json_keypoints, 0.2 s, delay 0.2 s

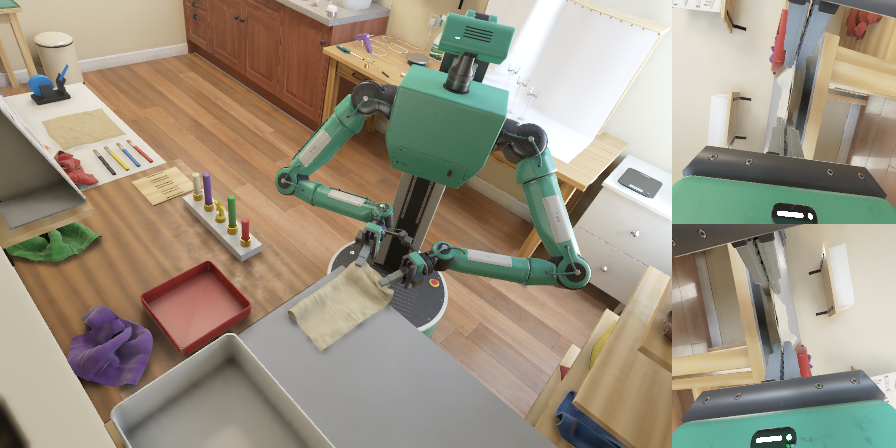R 496 -91 837, 99 -5 -14, 14 -8 99, 2. L 534 -6 836, 76 -64 -14, -13 6 -99, 2. Base. Camera 1326 8 1727, -72 -17 -67, -35 93 14
{"right": {"points": [376.9, -85.4, 853.3, 494.1, -90.1, 825.6, 497.1, -91.8, 847.5]}, "left": {"points": [443.0, 70.4, 852.5, 532.5, -5.3, 824.7, 535.3, -6.7, 846.5]}, "base": [0.0, 0.0, 0.000]}

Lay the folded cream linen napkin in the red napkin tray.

{"right": {"points": [391.4, -93.9, 918.9, 499.5, -94.3, 865.8, 506.6, -97.9, 884.1]}, "left": {"points": [460.6, 63.5, 922.2, 540.9, -7.2, 866.8, 548.1, -10.5, 885.1]}, "base": [0.1, -0.1, 0.000]}
